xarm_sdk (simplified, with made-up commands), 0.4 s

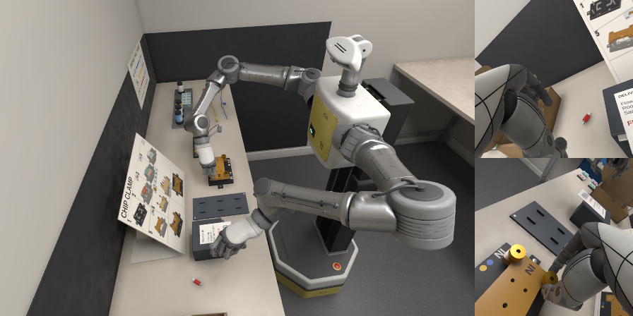R 587 -7 53, 0 0 -100, -12 99 0, 8, tips 16 34 134, 17 67 135, 7 48 67, -11 47 60. L 565 420 142, 32 11 -94, -89 -32 -33, 34, tips 14 -16 125, 16 -86 127, 7 -47 80, -11 -43 71. Base. Camera 571 818 891, -9 -73 -67, -99 14 -2
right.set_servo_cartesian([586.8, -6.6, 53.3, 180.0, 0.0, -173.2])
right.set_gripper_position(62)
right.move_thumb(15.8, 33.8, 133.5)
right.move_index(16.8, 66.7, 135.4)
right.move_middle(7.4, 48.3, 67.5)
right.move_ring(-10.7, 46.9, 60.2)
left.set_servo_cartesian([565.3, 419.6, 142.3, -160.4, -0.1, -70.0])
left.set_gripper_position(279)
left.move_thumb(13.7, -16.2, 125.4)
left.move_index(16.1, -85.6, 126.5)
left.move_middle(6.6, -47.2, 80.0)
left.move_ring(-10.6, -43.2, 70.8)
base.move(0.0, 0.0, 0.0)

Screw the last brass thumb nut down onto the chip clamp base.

right.set_servo_cartesian([587.7, -7.7, 53.6, 180.0, -0.1, -177.4])
right.set_gripper_position(0)
right.move_thumb(23.9, 86.1, 100.5)
right.move_index(29.3, 15.5, 97.9)
right.move_middle(6.4, 48.2, 68.3)
right.move_ring(-10.7, 45.9, 61.2)
left.set_servo_cartesian([565.0, 419.4, 142.6, -160.4, -0.1, -70.0])
left.move_thumb(13.4, -15.5, 125.5)
left.move_index(16.3, -85.3, 126.0)
left.move_middle(6.6, -47.2, 80.1)
left.move_ring(-10.6, -43.2, 70.4)
base.move(0.0, 0.1, 0.0)
